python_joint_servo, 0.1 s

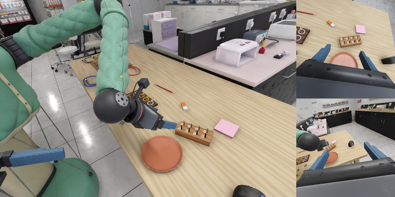R joints 18 45 9 134 -124 64 6, 691 -365 301, 89 40 -22, 43 -90 8, 110. L joints 108 8 -115 96 67 -96 -51, 830 -57 151, 55 51 -66, 68 -73 0, 90. Torso joints 597. Camera 865 -446 511, -16 80 -57, 99 13 -10
right.servo_j([0.313, 0.789, 0.160, 2.346, -2.171, 1.114, 0.112])
right.gripper.move(0.110)
left.servo_j([1.890, 0.148, -2.015, 1.671, 1.170, -1.684, -0.886])
left.gripper.move(0.090)
torso.move(0.597)

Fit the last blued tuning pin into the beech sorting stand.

left.servo_j([1.887, 0.148, -2.008, 1.669, 1.181, -1.687, -0.883])
